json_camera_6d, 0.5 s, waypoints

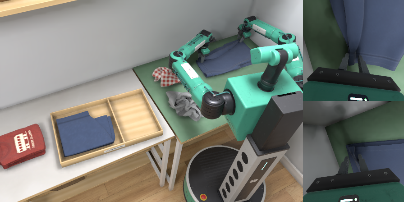R 701 -491 2198, -7 40 91, 38 86 -35, 30. L 362 -306 2034, -2 64 76, 35 72 -60, 30. Base. Camera 2166, 3 -64 -76
{"right": {"position": [0.701, -0.491, 2.198], "rotation": [0.924, -0.318, 0.213, 0.376, 0.858, -0.351], "gripper": 0.030}, "left": {"position": [0.362, -0.306, 2.034], "rotation": [0.938, -0.254, 0.237, 0.347, 0.721, -0.600], "gripper": 0.030}, "base": [0.000, 0.000, 0.000]}

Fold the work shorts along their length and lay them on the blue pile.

{"right": {"position": [0.702, -0.492, 2.197], "rotation": [0.924, -0.318, 0.212, 0.375, 0.858, -0.351], "gripper": 0.030}, "left": {"position": [0.361, -0.306, 2.034], "rotation": [0.938, -0.255, 0.237, 0.347, 0.721, -0.600], "gripper": 0.030}, "base": [0.000, 0.000, 0.000]}
